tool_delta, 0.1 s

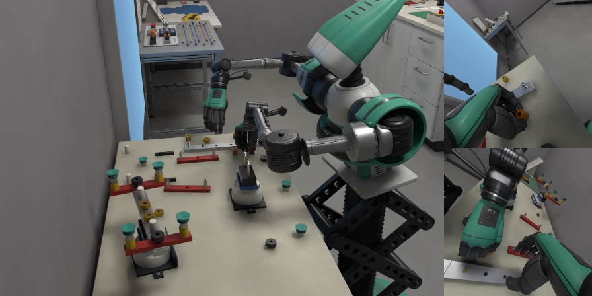R -22 685 1582, 0 100 0, -19 0 -98, 53, tips 15 13 125, 21 81 126, 4 81 125, -12 81 122, -28 83 109. L 87 766 1553, 0 100 0, 27 0 -96, 14, tips 15 -30 124, 21 -62 125, 4 -55 126, -12 -54 122, -28 -56 109. Base. Camera 786, -1 44 90, 100 3 0

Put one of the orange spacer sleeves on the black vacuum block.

R500500500t500500500i500500500m500500500r500500500l500500500 L501500500500500500486t501486496i500507498m500502498r500501500l500500500 B500500500
